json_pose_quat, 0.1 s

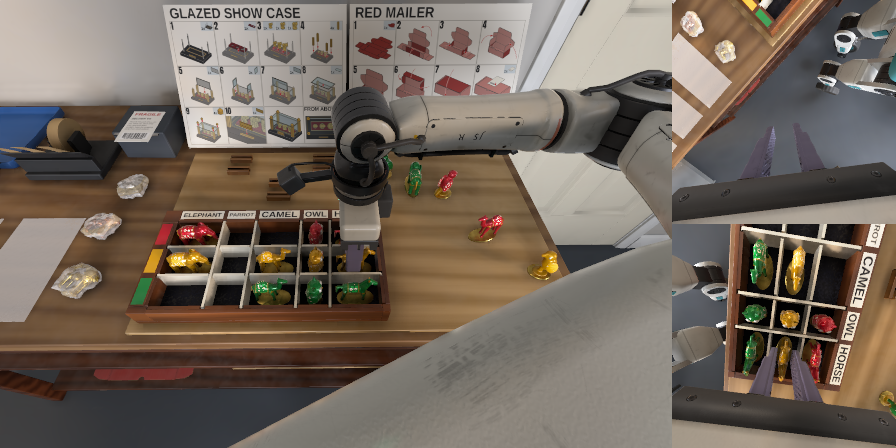R 380 -177 59, 0 0 -100, 91 -41 0, 24. L 328 381 241, 0 0 -100, -88 -47 0, 32. Base. Head -25 53. Camera 137 -32 518, 55 -26 -80, -42 -91 0
{"right": {"position": [0.380, -0.177, 0.059], "rotation": [0.001, -0.841, -0.541, 0.001], "gripper": 0.024}, "left": {"position": [0.328, 0.381, 0.241], "rotation": [0.001, -0.859, 0.512, 0.000], "gripper": 0.032}, "base": [0.000, 0.000, 0.000], "head": [-0.438, 0.919]}

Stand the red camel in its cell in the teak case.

{"right": {"position": [0.380, -0.177, 0.072], "rotation": [0.000, -0.841, -0.541, 0.000], "gripper": 0.030}, "left": {"position": [0.329, 0.381, 0.241]}, "head": [-0.435, 0.919]}
